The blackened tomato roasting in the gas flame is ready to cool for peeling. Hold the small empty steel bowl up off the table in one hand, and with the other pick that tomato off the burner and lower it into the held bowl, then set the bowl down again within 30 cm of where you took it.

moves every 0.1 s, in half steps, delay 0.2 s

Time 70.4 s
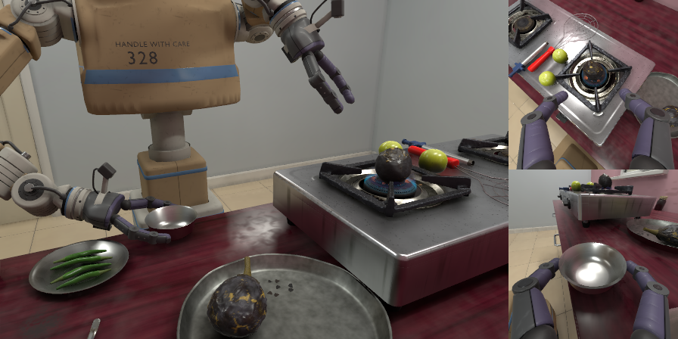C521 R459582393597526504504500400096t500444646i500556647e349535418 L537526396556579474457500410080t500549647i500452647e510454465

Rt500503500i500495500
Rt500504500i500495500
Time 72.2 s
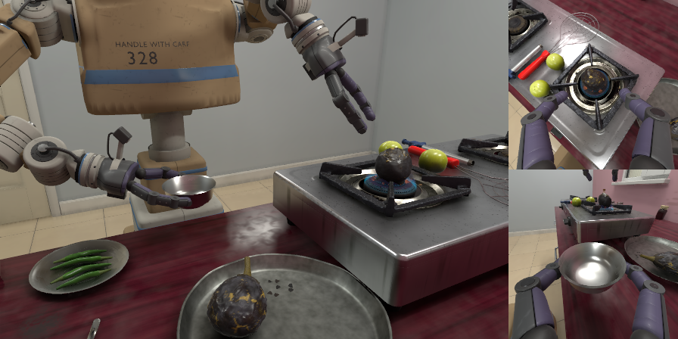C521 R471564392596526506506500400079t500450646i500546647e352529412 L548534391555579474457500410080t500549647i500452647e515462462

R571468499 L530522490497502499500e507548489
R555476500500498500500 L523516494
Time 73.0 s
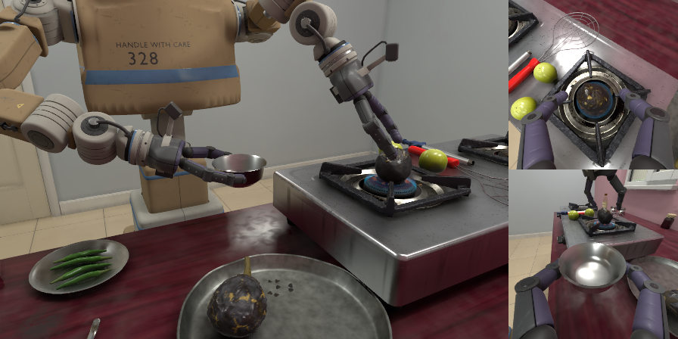C521 R492555391596526508508500400079t500450646i500546647e372526407 L557542386555579473457500410080t500549647i500452647e517475458

hold
hold
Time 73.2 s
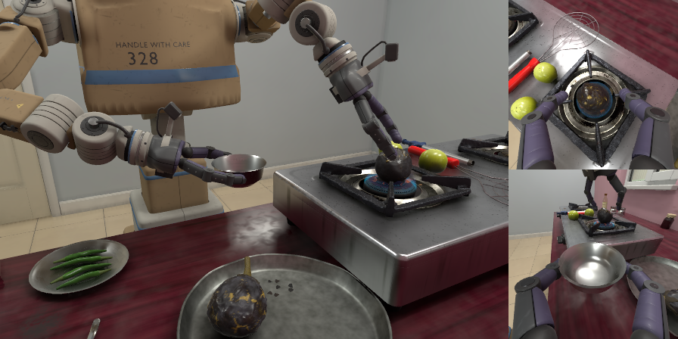C521 R492555391596526508508500400079t500450646i500546647e372526407 L557542386555579473457500410080t500549647i500452647e517476458

R499498503 L499496509
hold
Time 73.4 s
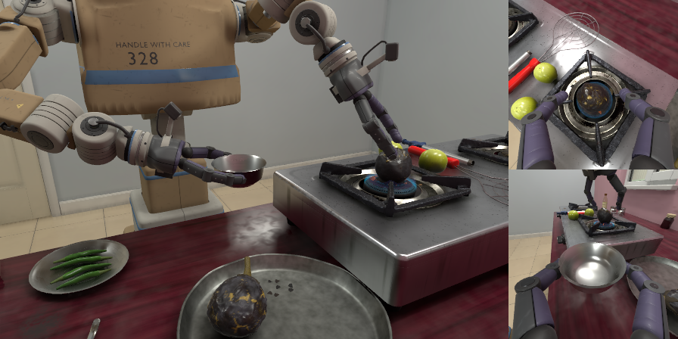C521 R492555391596526508508500400079t500450646i500546647e372526407 L557542386555579473457500410080t500549647i500452647e517475458

hold
hold
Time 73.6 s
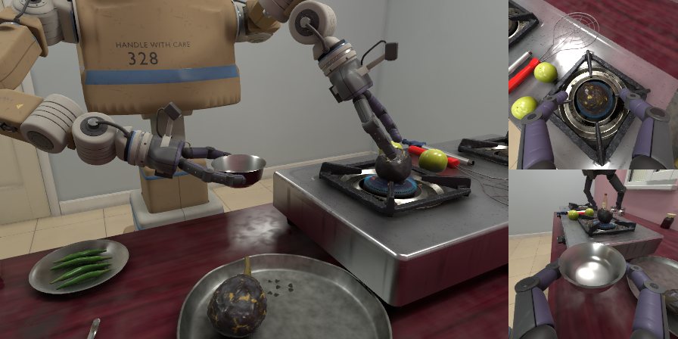C521 R491555391596526508508500400079t500450646i500546647e372527407 L557542387555579473457500410080t500549647i500452647e517475458

L500510506t500498500i500503500
L500520506t500492499i500511499
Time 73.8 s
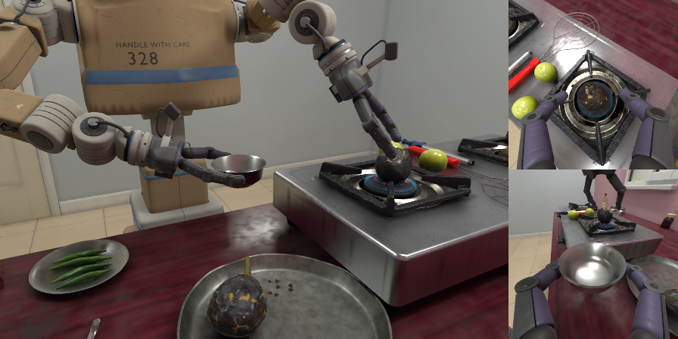C521 R491555391596526508508500400079t500450646i500546647e372527407 L557542387555579473457500410080t500549647i500452647e518475458

L500526506t500497500i500504500
L500530506t500491499i500512499
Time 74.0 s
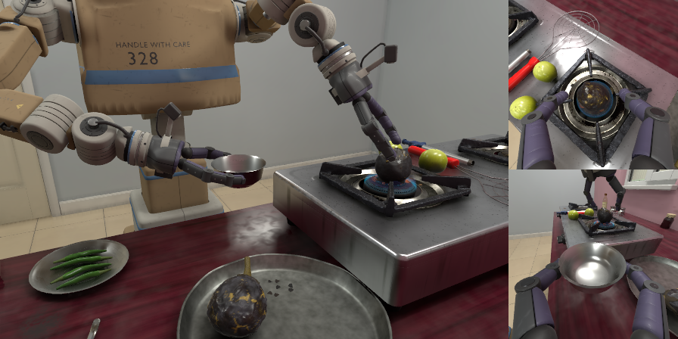C521 R491555391596526508508500400079t500450646i500546647e372527407 L557544387555579473457500410077t500548647i500454647e518475458

L500528506t500501500i500497500
L499518504500498500500
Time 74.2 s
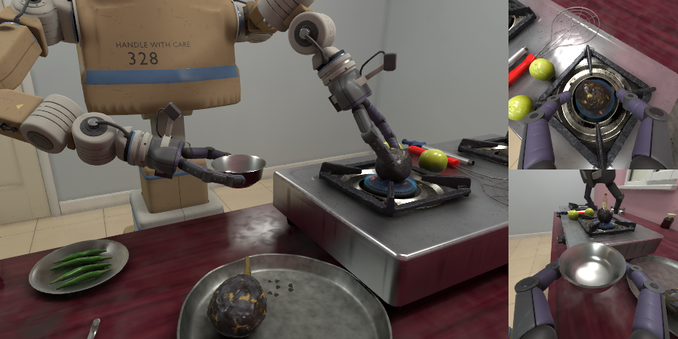C521 R491555391596526508508500400079t500450646i500546647e372527407 L557547387556579473457500410069t500544646i500459646e518477458

L500508506
L500500506
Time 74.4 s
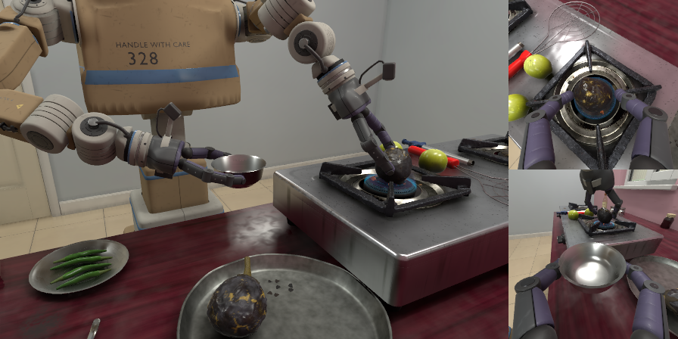C521 R491555391596526508508500400079t500450646i500546647e372527407 L557550387556579474457500410065t500542646i500461646e518479458

hold
hold
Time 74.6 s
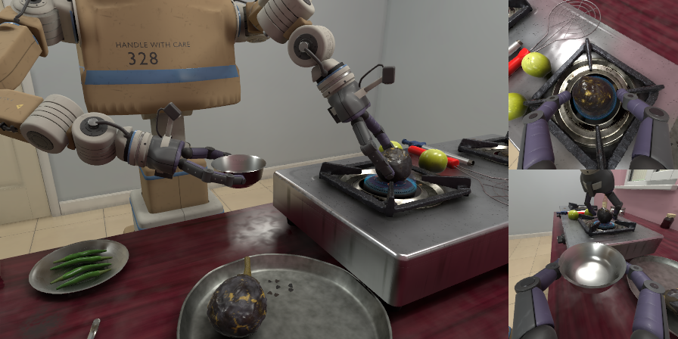C521 R491555391596526508508500400079t500450646i500546647e372527407 L557551387556579474457500409071t500544646i500457646e517481457

Lt500495500i500505500
hold
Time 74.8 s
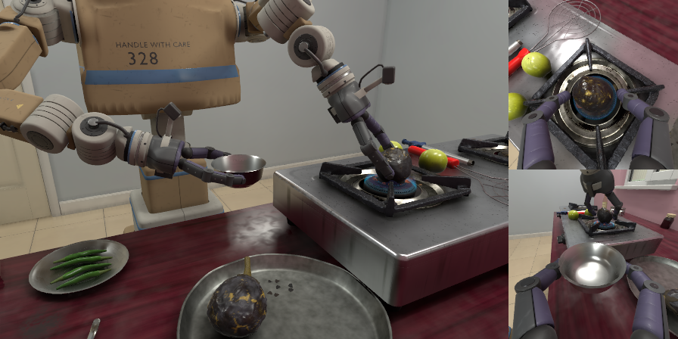C521 R491555391596526508508500400079t500450646i500546647e372527407 L557551387556579474457500410071t500545646i500456646e517481457

Lt500495500i500505500
Lt500495500i500505500
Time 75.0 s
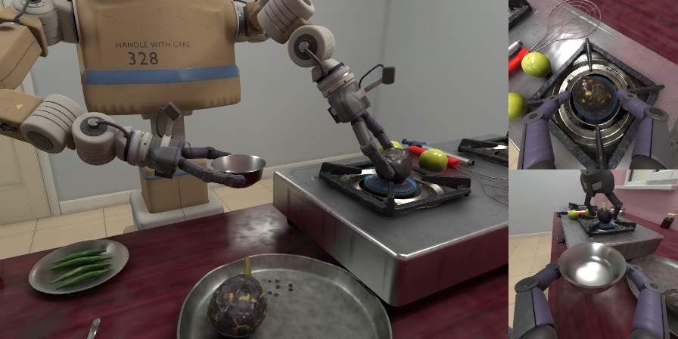C521 R491555391596526508508500400079t500450646i500546647e372527407 L557551387556579474457500410067t500542646i500458646e517481457

Lt500495500i500505500
Lt500495500i500505500
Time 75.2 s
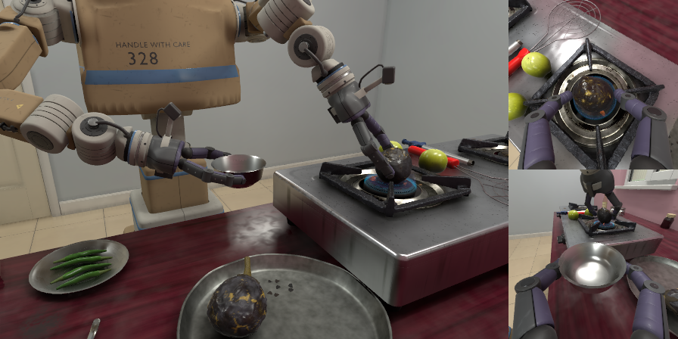C521 R491555391596526508508500400079t500450646i500546647e372527407 L557551387556579474457500410062t500539646i500461646e517481457

Lt500499500i500501500
Lt500495499i500507499
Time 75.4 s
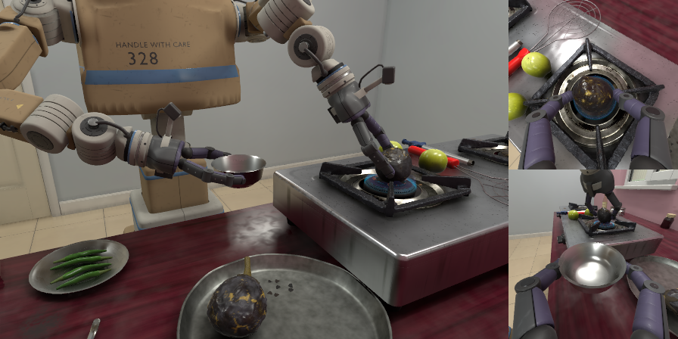C521 R491555391596526508508500400079t500450646i500546647e372527407 L557551387556579474457500410057t500537646i500463646e517481457

Lt500491498i500514498
Lt500488498i500517497
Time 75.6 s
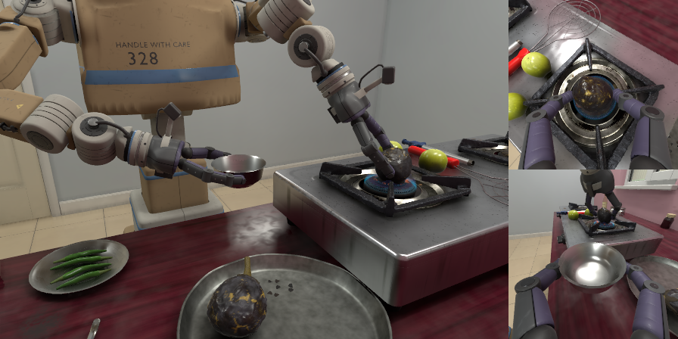C521 R491555391596526508508500400079t500450646i500546647e372527407 L557551387556579474457500410057t500537646i500463646e517481457

L500494506t500489498
L500488506t500487498i500518497
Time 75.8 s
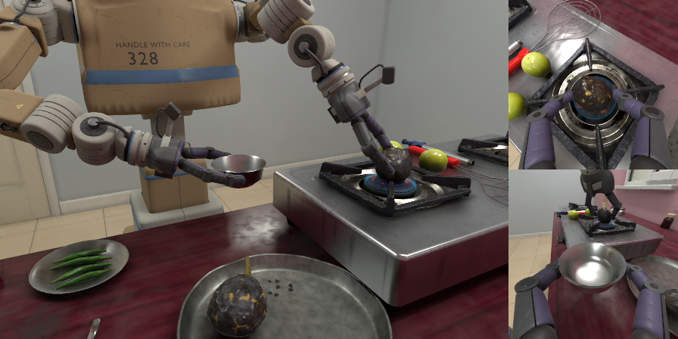C521 R491555391596526508508500400079t500450646i500546647e372527407 L557551387556579474457500410054t500536646i500465646e517481457

L500476506500504500500
L500458506500508500500e520474510
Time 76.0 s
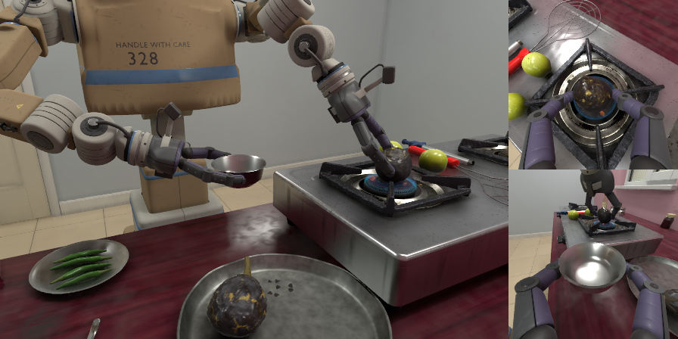C521 R491555391596526508508500400079t500450646i500546647e372527407 L557550387556579474457500410052t500535646i500466646e517481457

L488444508501516502500e531458517
L466440512501524502500
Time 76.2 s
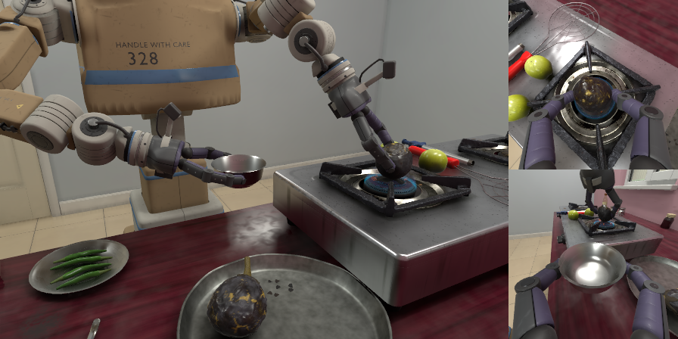C521 R491555391596526508508500400079t500450646i500546647e372527407 L557547387555579473456500410051t500534646i500466646e518479458

L441452514501528502500
L420476512501526502500
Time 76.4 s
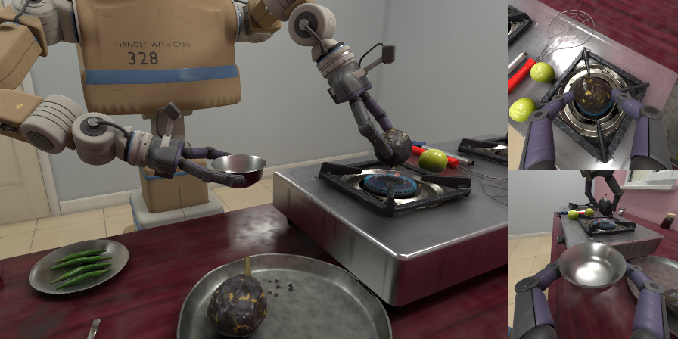C521 R492555391596526508508500400079t500450646i500546647e372526407 L555541387553579469449500414051t500534646i500466646e522474460

L407492512503526501500
L405498511503526501500
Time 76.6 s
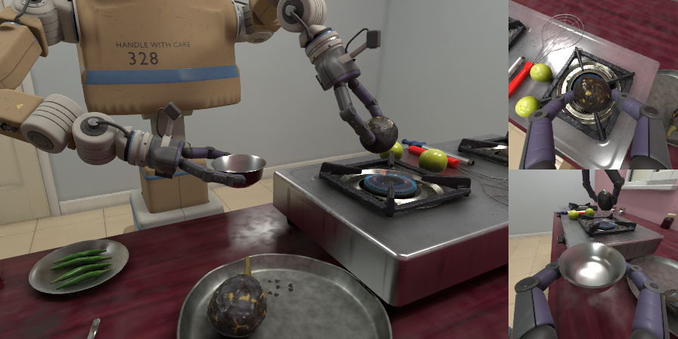C521 R492555391596526508508500400079t500450646i500546647e372527407 L548537388549579464440500420051t500534646i500466646e525467463

L403498512501526504500
L403498514501526504500
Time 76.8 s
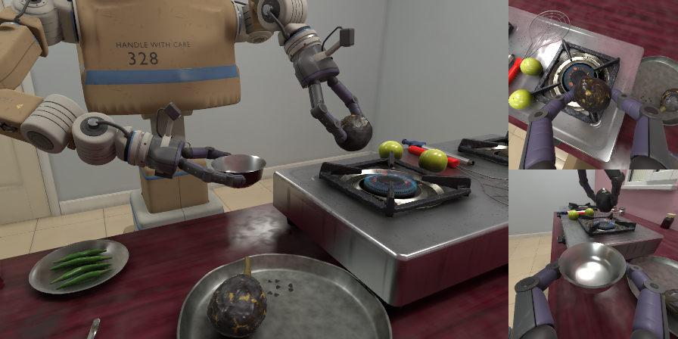C521 R491555391596526508508500400079t500450646i500546647e372527407 L537537389545580460432501426051t500534646i500467646e525464464

L405496513503524501500
L405496511503524501500
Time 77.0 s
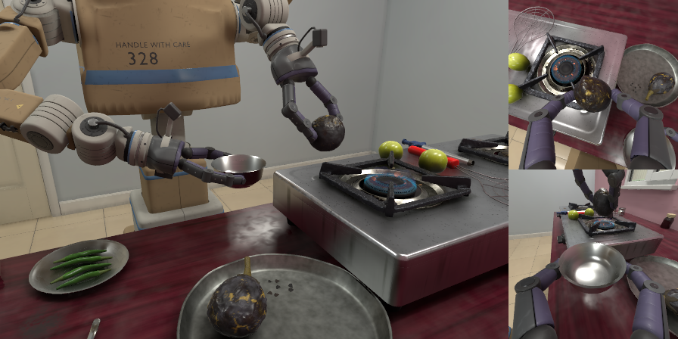C521 R491555391596526508508500400079t500450646i500546647e372527407 L526537390540580456425500433050t500534646i500467646e524462464

L405498511501526502500
L407498512501526504500
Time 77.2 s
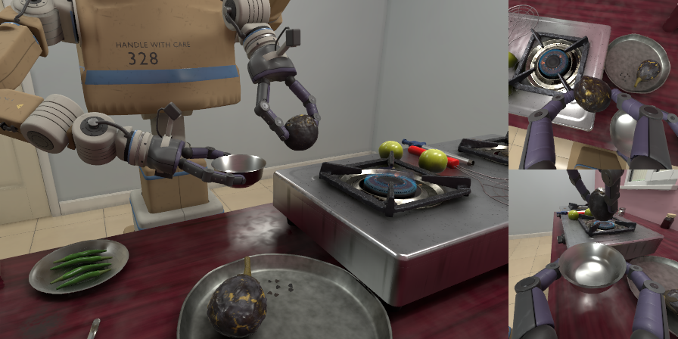C521 R492555391596526508508500400079t500450646i500546647e372527407 L515537391535581453420501441050t500534646i500467646e521461464

L420508512501522504500
L438524510501516502500
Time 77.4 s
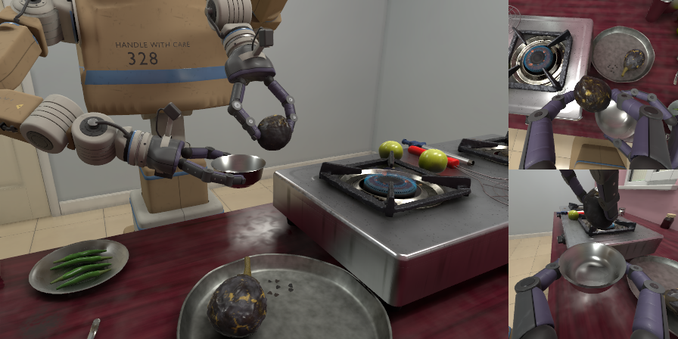C521 R491555391596526508508500400079t500450646i500546647e372527407 L505537391530581450414500449050t500534646i500467646e518460463

L462532506500510500500
L486528503500504500500
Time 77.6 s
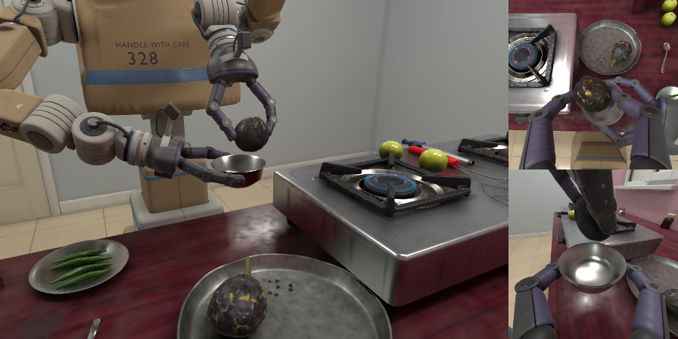C521 R491555391596526508508500400079t500450646i500546647e372527407 L496539392525582448410500456050t500534646i500467646e515460463

L497518505501502502500
L501506504
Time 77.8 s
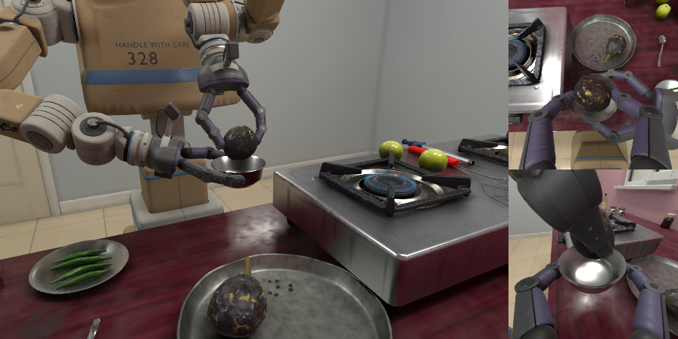C521 R491555391596526508508500400079t500450646i500546647e372527407 L493542393524582447409500458050t500534646i500467646e513462461

hold
hold
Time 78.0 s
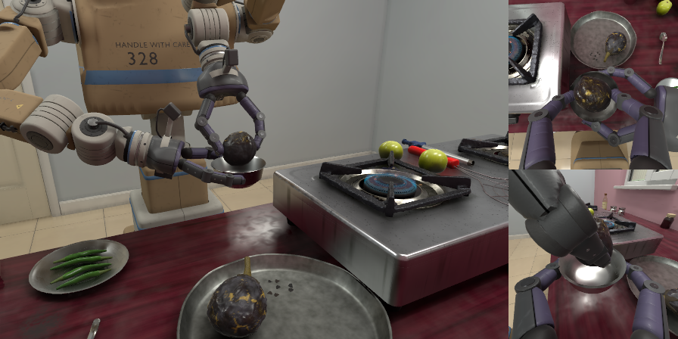C521 R491555391596526508508500400079t500450646i500546647e372527407 L493544393523582448409500459050t500534646i500467646e513464461

hold
hold
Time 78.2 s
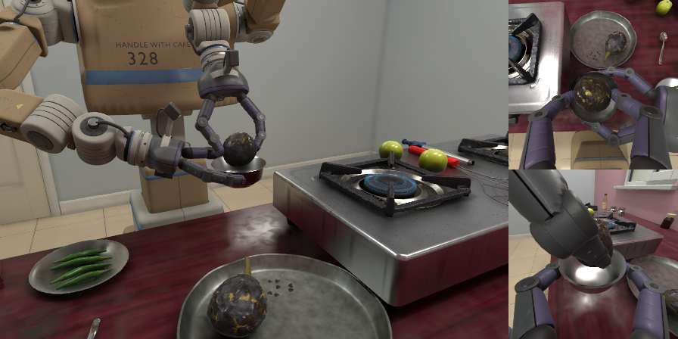C521 R491555391596526508508500400079t500450646i500546647e372527407 L493544393523582448409499459050t500534646i500467646e513464461

hold
L503496501
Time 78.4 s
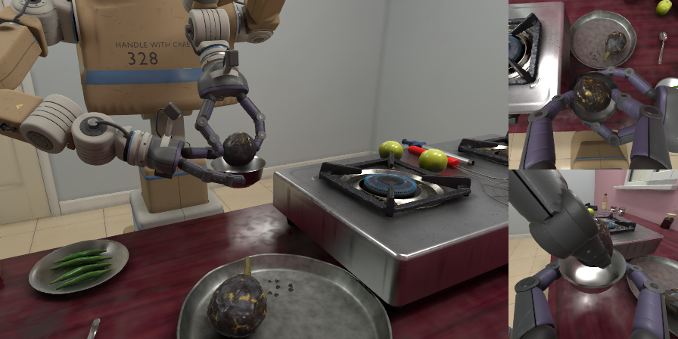C521 R491555391596526508508500400079t500450646i500546647e372527407 L493544392523582448409499459050t500534646i500467646e513464461

hold
hold
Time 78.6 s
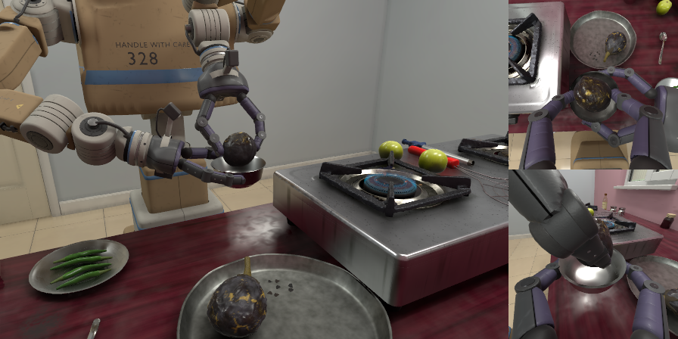C521 R491555391596526508508500400079t500450646i500546647e372527407 L493544392523582448409499459050t500534646i500467646e513464461

hold
L501504502
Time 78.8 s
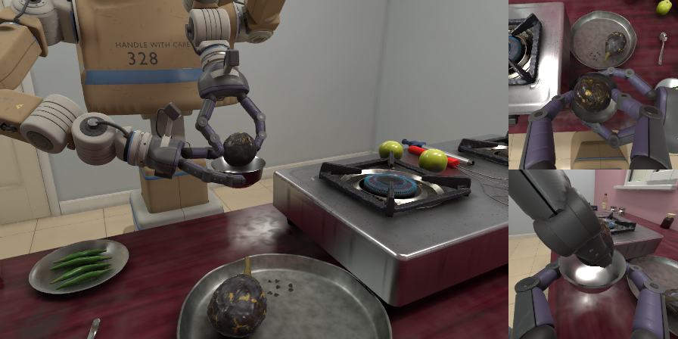C521 R491555391596526508508500400079t500450646i500546647e372527407 L493544392523582448409499459050t500534646i500467646e513464461

L501510502
L501512502
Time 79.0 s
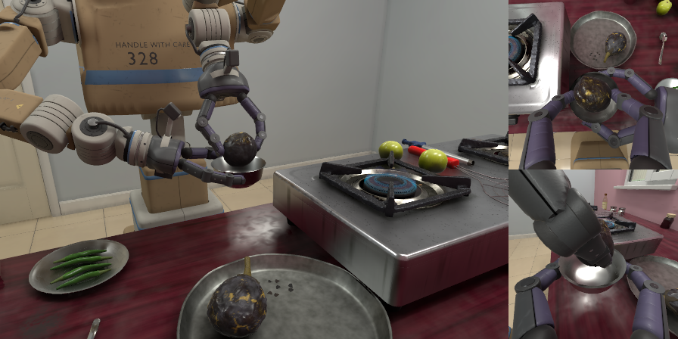C521 R491555391596526508508500400079t500450646i500546647e372527407 L493544392523582448409499459050t500534646i500467646e513464461

L501512504
L501512504
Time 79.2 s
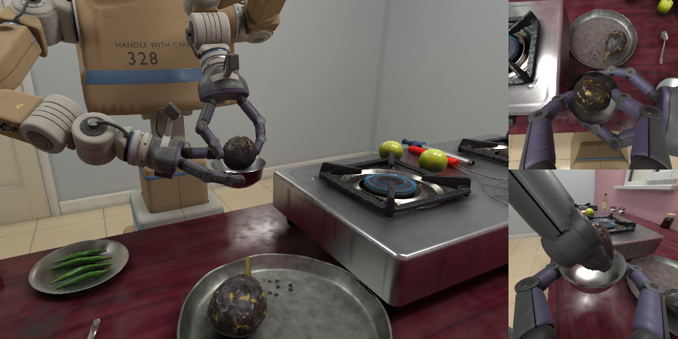C521 R491555391596526508508500400079t500450646i500546647e372527407 L493546392523582448409499459050t500534646i500467646e513465460

L501510504
L501506502
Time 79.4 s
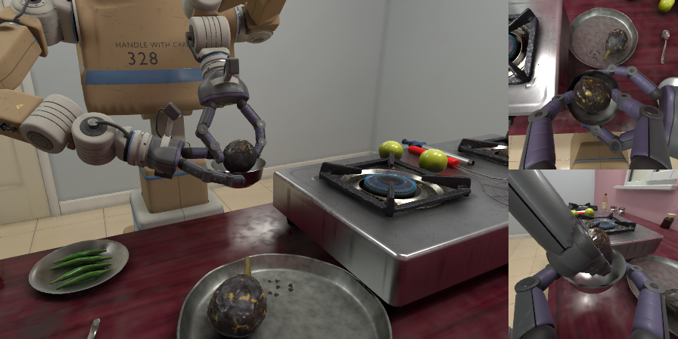C521 R491555391596526508508500400079t500450646i500546647e372527407 L493548392523582448409499459050t500534646i500467646e513466460

hold
L501496504
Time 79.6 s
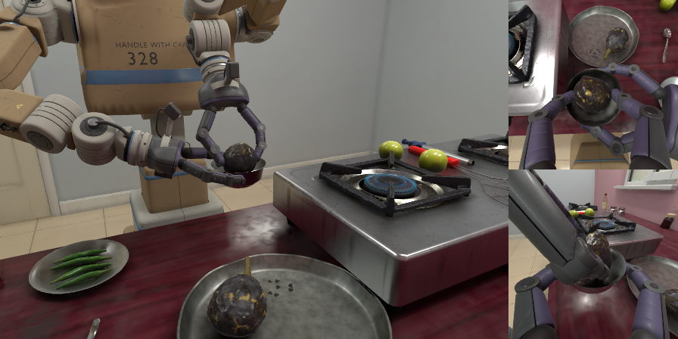C521 R491555391596526508508500400079t500450646i500546647e372527407 L493549392523582448409499459050t500534646i500467646e513467459

hold
Lt500492498i500512497
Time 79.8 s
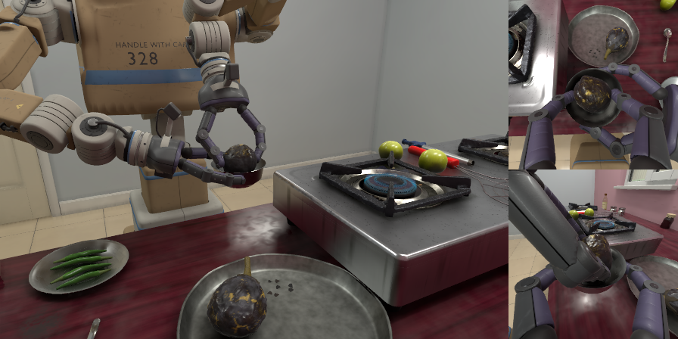C521 R491555391596526508508500400079t500450646i500546647e372527407 L493550392523582448409499459050t500534646i500467646e513468459

Lt500497499i500504499
Lt500501500i500499500
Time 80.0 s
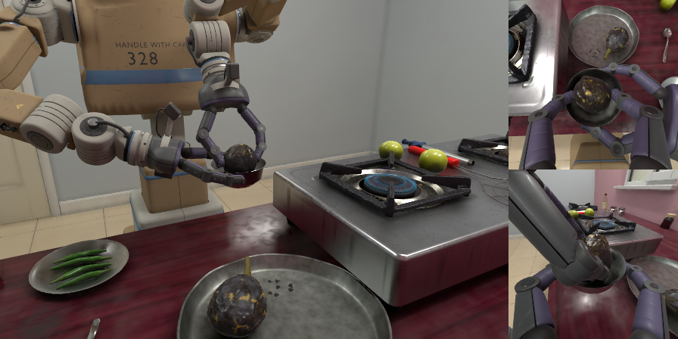C521 R491555391596526508508500400079t500450646i500546647e372527407 L493549392523582448409499459051t500534646i500467646e513467459

Lt500503500i500497500
Lt500504500i500496500
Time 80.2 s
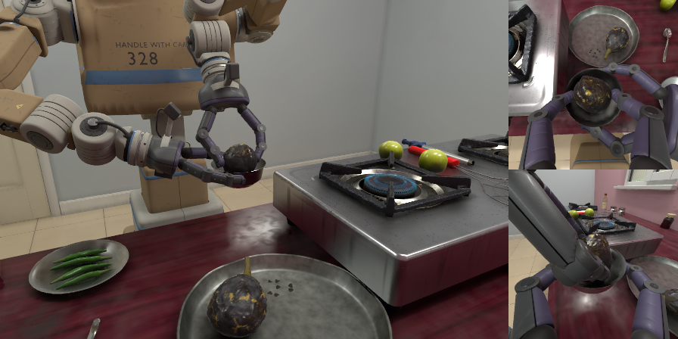C521 R491555391596526508508500400079t500450646i500546647e372527407 L493549392523582448409499459052t500535646i500466646e513467459

hold
Li500496500
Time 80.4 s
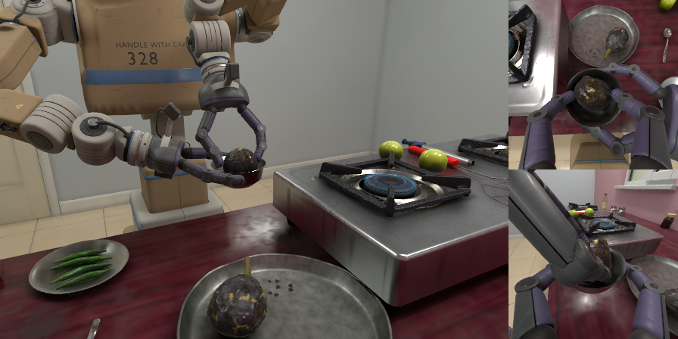C521 R491555391596526508508500400079t500450646i500546647e372527407 L493549392523582448409499459055t500536646i500465646e513467459

Lt500502500
Li500495500
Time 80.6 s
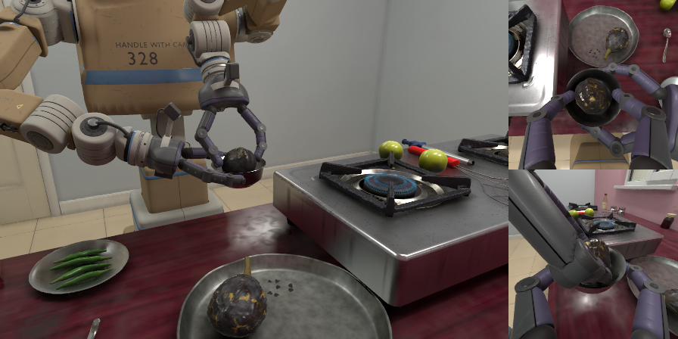C521 R491555391596526508508500400079t500450646i500546647e372527407 L493549392523582448409499459056t500538646i500465646e513467459

Lt500503500i500494500
hold
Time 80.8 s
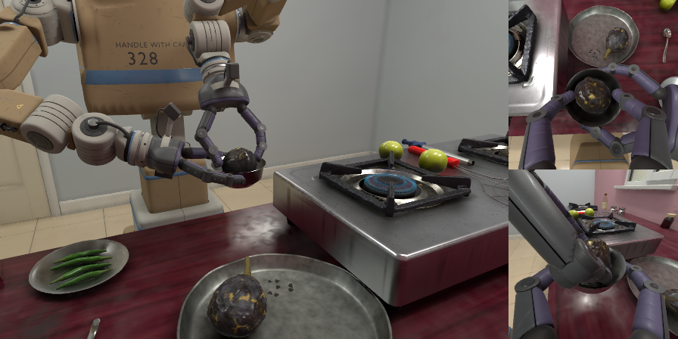C521 R491555391596526508508500400079t500450646i500546647e372527407 L493549392523582448409499459056t500538646i500465646e513467459

Li500493501
Li500492501
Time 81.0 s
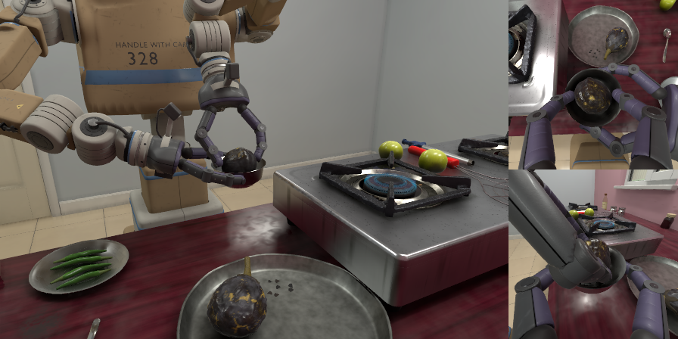C521 R491555391596526508508500400079t500450646i500546647e372527407 L493549392523582448409499459057t500538646i500464646e513467459

Lt500504501
Li500491501
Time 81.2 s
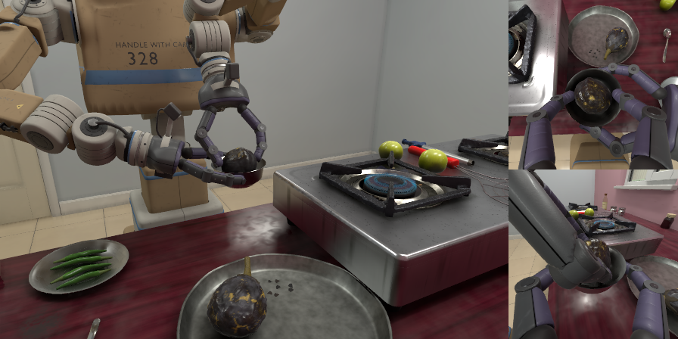C521 R491555391596526508508500400079t500450646i500546647e372527407 L493549392523582448409499459057t500538646i500464646e513467459

Li500491500
Lt500505500i500490500
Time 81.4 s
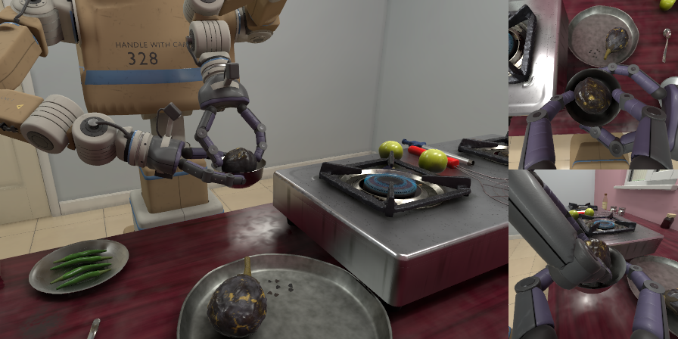C521 R491555391596526508508500400079t500450646i500546647e372527407 L493549392523582448409499459057t500538646i500464647e513467459

Li500489500
Lt500506500
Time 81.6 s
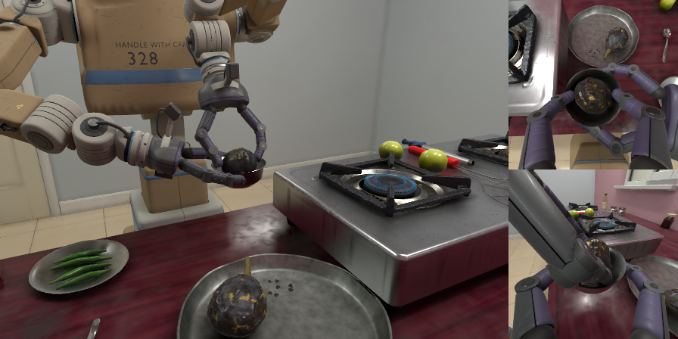C521 R491555391596526508508500400079t500450646i500546647e372527407 L493549392523582448409499459057t500538646i500464647e513467459

Li500488500
hold
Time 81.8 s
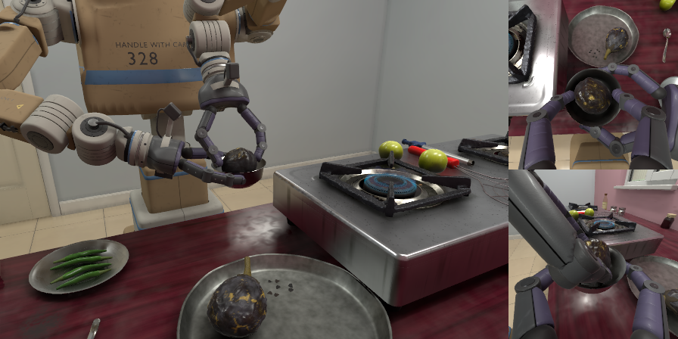C521 R492555391596526508508500400079t500450646i500546647e372527407 L493549392523582448409499459057t500538646i500464646e513467459

Lt500507501i500487500
Li500486500
